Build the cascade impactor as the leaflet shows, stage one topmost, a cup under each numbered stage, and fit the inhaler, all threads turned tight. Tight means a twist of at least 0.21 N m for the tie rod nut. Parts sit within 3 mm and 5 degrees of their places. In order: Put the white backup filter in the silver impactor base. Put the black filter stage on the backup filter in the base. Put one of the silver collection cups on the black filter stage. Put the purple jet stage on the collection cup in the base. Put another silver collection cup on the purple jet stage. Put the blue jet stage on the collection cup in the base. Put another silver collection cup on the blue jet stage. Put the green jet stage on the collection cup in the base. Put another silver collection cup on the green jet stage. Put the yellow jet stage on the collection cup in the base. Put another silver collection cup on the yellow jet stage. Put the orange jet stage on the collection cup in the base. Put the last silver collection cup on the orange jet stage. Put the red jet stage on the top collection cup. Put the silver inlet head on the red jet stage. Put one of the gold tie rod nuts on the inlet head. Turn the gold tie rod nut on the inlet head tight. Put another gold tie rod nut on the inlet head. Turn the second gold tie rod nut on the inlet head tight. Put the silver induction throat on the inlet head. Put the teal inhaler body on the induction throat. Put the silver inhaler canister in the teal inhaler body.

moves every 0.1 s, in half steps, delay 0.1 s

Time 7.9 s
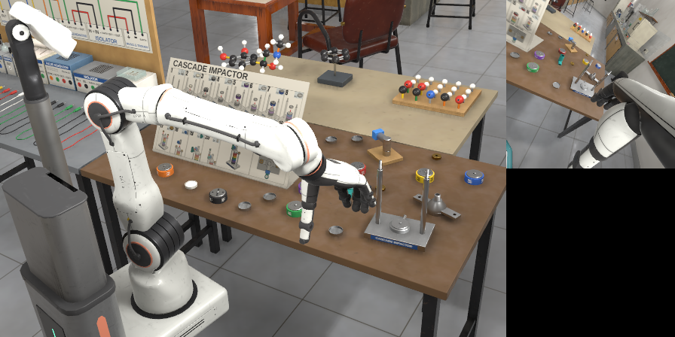C531 R528706533500600500570500572136t521485675i530648677m506649678r482650673l460647646e417636552

hold
R495508520500498500500t500506501i500494501m500494500r500494500l500496502
R491520549500496500500t500511501i500489501m500488500r500488500l500492504
R485530577498492500500t500511501i500488501m500488500r500488500
R482534593498488498500t500512500i500489500m500488500r500488500
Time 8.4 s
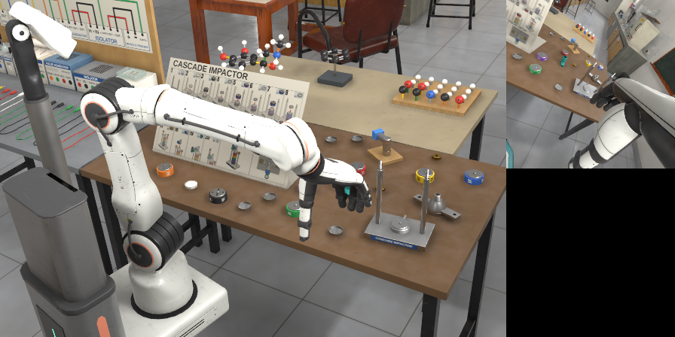C531 R526711545500600498567501575120t521496677i530636678m506637678r482638673l460640650e412637552

R481538599500484496500t500512500i500489500m500488500r500488500l501497502
R481540599502484496500t500512500i500489500m500488500r500488500l501496502
R479540601502484496500t500513500i500489500m500488500r500488500
R477540601502484496500t500512500i500489500m500488500r500488500l500494503
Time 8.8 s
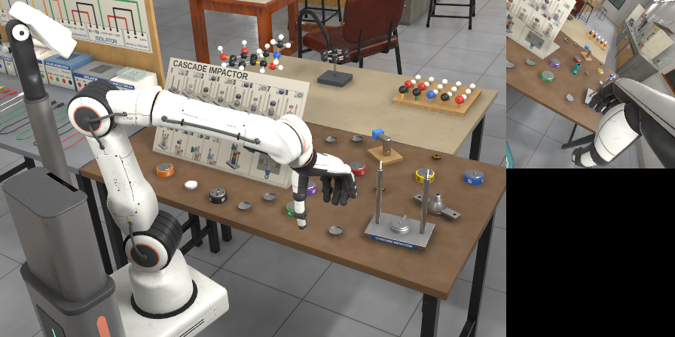C531 R523719564501600498558501581094t521509677i530624678m506624678r482624673l461636651e406638550

R477540601502484496500t500511500i500489500m500488500r500488500l500493503
R477540601502484496500t500510500i500489500m500488500r500488500l500491503
R473538598502484496500t500509500i500488500m500488500r500488500l500489502
R467538598502484496500t500509500i500489500m500490500r500495500l500488501
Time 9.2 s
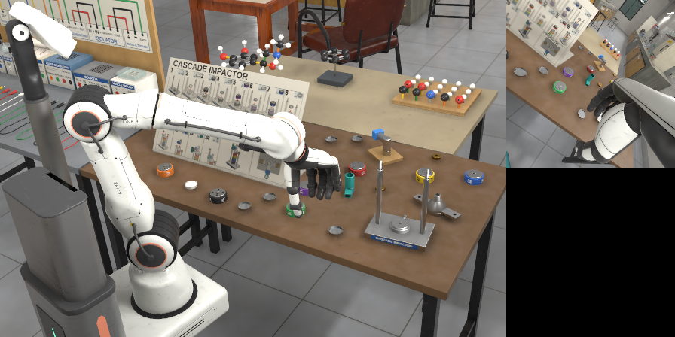C531 R518728586503600497548501588066t521522677i530610678m506609678r482609673l461625655e405638546

R461538598504486496500t500509500i500494500m500495500r500495500l500488500
R458534595504488496500t500501500i500497500r500496500l500489499
R452532591504488496500t501513498i500491498m500495499r500496500l500489500
R446530591504490496500t500501500i500499500m500499500l500499500
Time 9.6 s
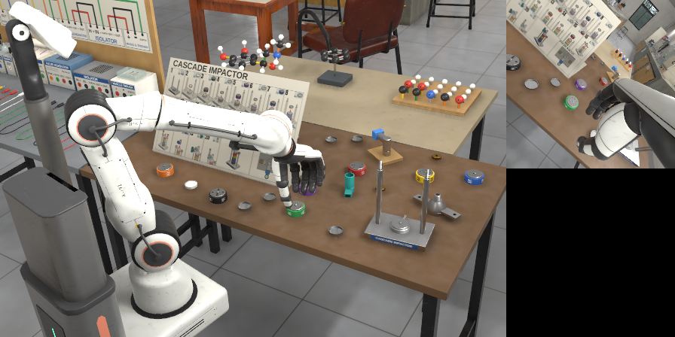C531 R509736607506600497539501592051t522530676i530601678m506603678r482603673l461609655e406638541

R440528588504492496500t500508499i500495499m500497499l500497500
R436524584504492496500t499496501i500504501m500501501l500498500
R430522582504492498500m500501500
R427520579504494498500
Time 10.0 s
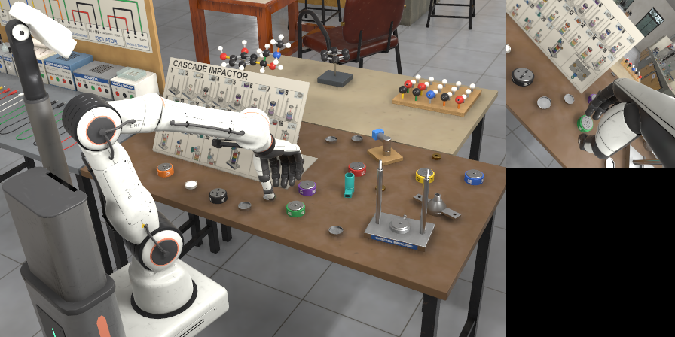C531 R495741626508600497533500594047t521533676i530601678m506602678r482603673l461606655e409638536

R421516573504494498500
R415514568504494498500
R413512566504496498500
R411512566502496498500
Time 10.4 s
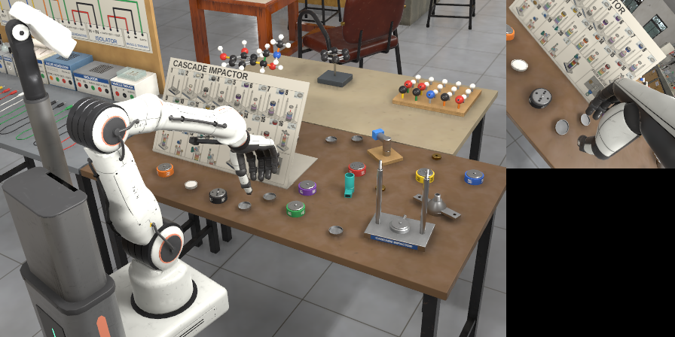C531 R478745641511599498530499595049t521531677i530602678m506602678r482603673l461606655e413638532

R410510564
R410510564504496500500
R412510560504496500500
R408512562502496500500
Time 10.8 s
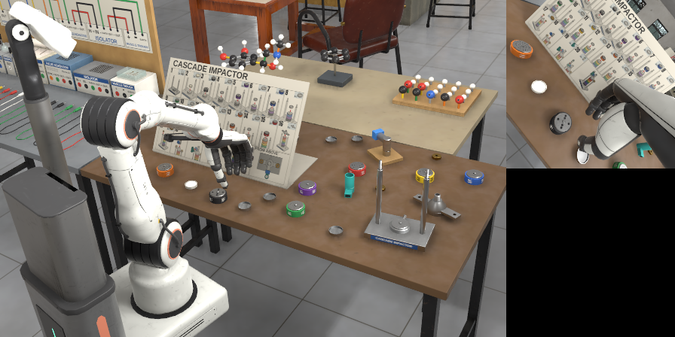C531 R459748655513599498528498596049t521531677i530602678m506602678r482603673l461606655e420637535

R408512564502496500500
R408516562502496500500
R414518556502496498500
R420522551
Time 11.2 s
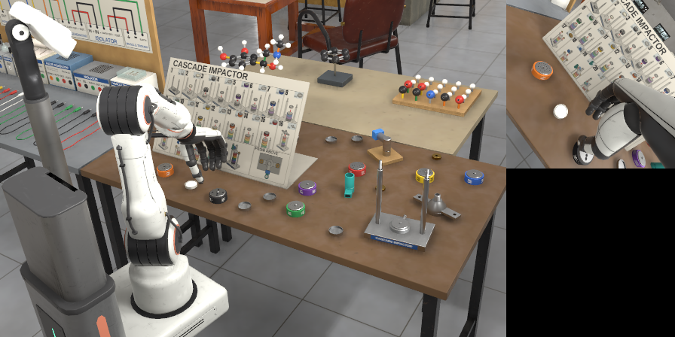C531 R439751669515599499525497597049t521531677i530602678m506602678r482603673l461606655e424636547

R439526538502496500500
R467534520
R490528505
hold
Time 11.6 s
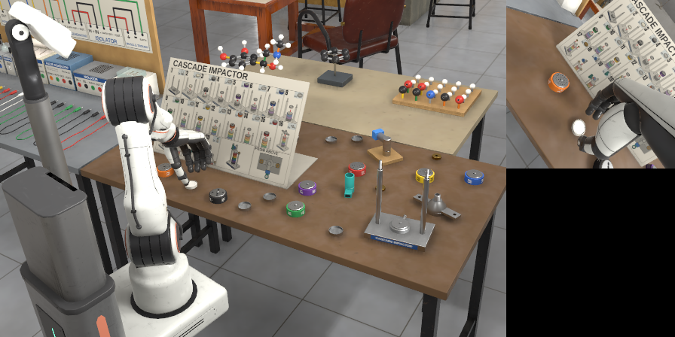C531 R430758675515599499524497597049t521531677i530602678m506602678r482603673l461606655e424636556

R502500500502500502500
hold
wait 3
R502498496
R502496496
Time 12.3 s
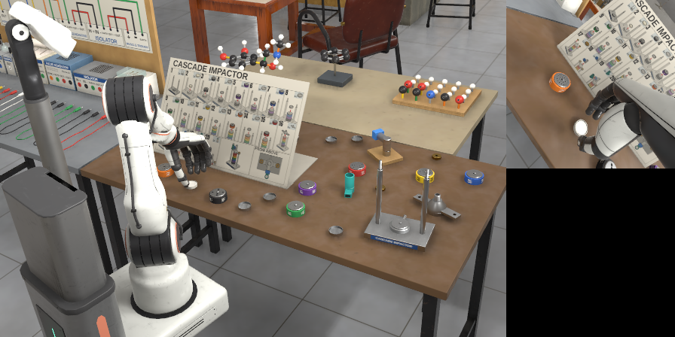C531 R430758675515599500524497597049t521531677i530602678m506602678r482603673l461606655e424636556

hold
R502498498
hold
R502502498
R502520500502502500500
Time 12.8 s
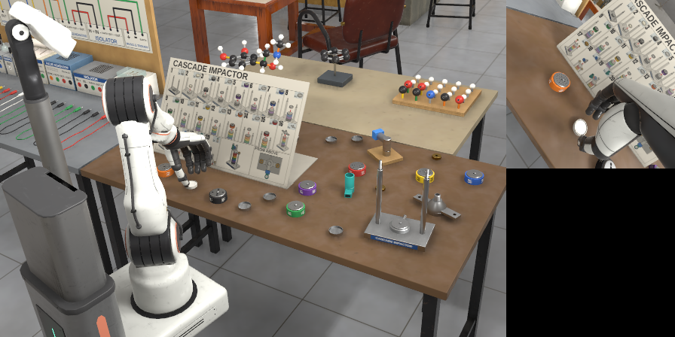C531 R431758675515599500524497597049t521531677i530602678m506602678r482603673l461606655e424636556

R504538502
R502538500
R502524498
hold
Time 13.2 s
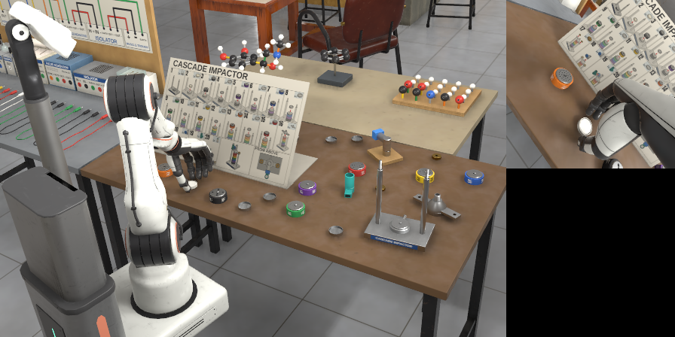C531 R431764675515599500524496597050t520531677i530602678m506602678r482603673l461606655e423637561

R502510496t501500500
Rt502499500
hold
R504508496t503501501i500497500m500498500r500497500l500498500
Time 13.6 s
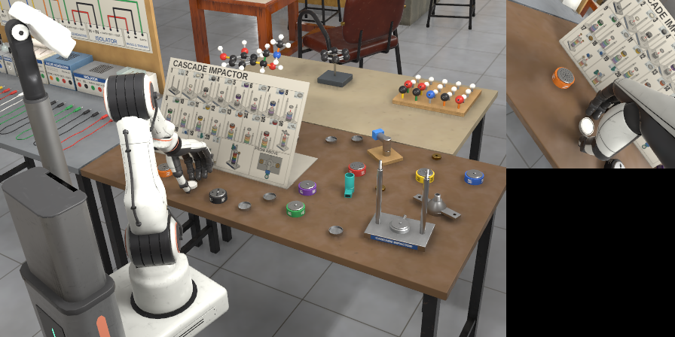C531 R431764675514599500524497597049t519531676i530602678m506602678r482603673l461606655e423637561

R504506496t502507501i500491500m500492500r500491500l500492500
Rt502511501i500487500m500489501r500488500l500488500
R504506496t502512500i500487500m500489500r500488500l500488500
Rt502514500m500488500r500489500l500488500
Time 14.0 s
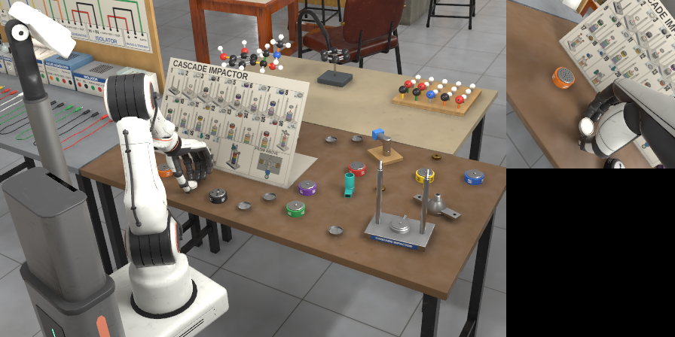C531 R430764675514599499525497597036t519534678i530590678m506592678r482591673l461595655e423637561

Rt502504499i500499500m500494500r500495500l500494500
Rt502506499i500497499m500500499r500495500l500494500
Rt502509498i500495499m500500499r500497500
Rt502512498i500494499
